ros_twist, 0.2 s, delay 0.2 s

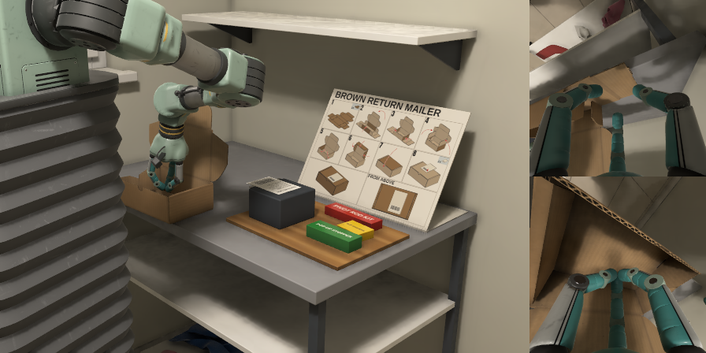R 499 33 61, 12 24 -96, 18 95 26, 0, tips 0 -10 146, 7 4 146, -6 2 146. L 494 280 70, 47 -24 -85, 24 96 -14, 50, tips 0 33 147, 29 -17 147, -28 -16 147. Base. Camera -701 -956 592, 82 48 -31, 51 -86 1

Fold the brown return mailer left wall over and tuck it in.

right_twist: {linear: {x: 0.000, y: 0.000, z: 0.000}, angular: {x: 0.00, y: 0.00, z: 0.00}}
right_gripper: {position: 0.000}
right_thumb: {thumb_x: 0.000, thumb_y: 0.000, thumb_z: 0.000}
right_index: {index_x: 0.000, index_y: 0.000, index_z: 0.000}
right_middle: {middle_x: 0.000, middle_y: 0.000, middle_z: 0.000}
left_twist: {linear: {x: 0.000, y: 0.002, z: -0.002}, angular: {x: -0.02, y: -0.02, z: -0.01}}
left_gripper: {position: 0.051}
left_thumb: {thumb_x: 0.000, thumb_y: 0.000, thumb_z: 0.000}
left_index: {index_x: 0.000, index_y: 0.000, index_z: 0.000}
left_middle: {middle_x: 0.000, middle_y: 0.000, middle_z: 0.000}
cmd_vel: {linear: {x: 0.000, y: 0.000}, angular: {z: 0.00}}
